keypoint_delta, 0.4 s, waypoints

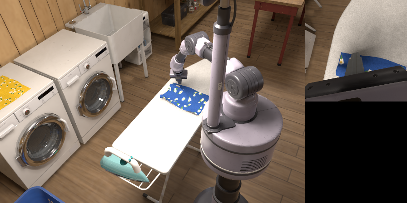R 85 1220 1478, 8 91 42, 98 0 -18, 0. Camera 2137, -6 68 73, 100 8 0

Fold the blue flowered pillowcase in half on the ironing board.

R450480450500500500500500500
